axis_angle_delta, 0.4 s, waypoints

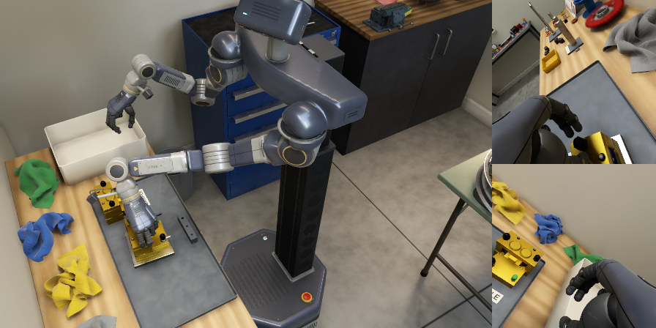R 430 -367 237, 0 0 -100, 100 0 0, 29, tips 15 25 124, 24 69 125, 6 68 125, -10 40 66, -21 39 59. L 526 36 120, 0 0 -100, 11 -99 0, 28, tips 15 -25 124, 24 -68 125, 6 -68 125, -10 -40 66, -21 -39 60. Base. Camera 638 915 1272, -34 -62 -71, -88 48 0

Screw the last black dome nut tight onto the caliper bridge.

right position: -0.1 0.1 0.1; rotation: -0.50 -0.87 0.00 0.2; gripper: 2.9; thumb: 0.0 -0.1 0.0; index: 0.0 0.1 0.0; middle: 0.0 0.1 0.0; ring: 0.0 0.0 0.0; little: 0.0 0.0 0.0
left position: 0.0 0.0 -0.4; rotation: -0.01 0.02 1.00 12.2; thumb: 0.0 0.0 0.0; index: 0.0 -0.1 0.0; middle: 0.0 0.0 0.0; ring: 0.0 0.1 -0.1; little: 0.0 0.0 -0.1
base: 0.0 0.0 0.0
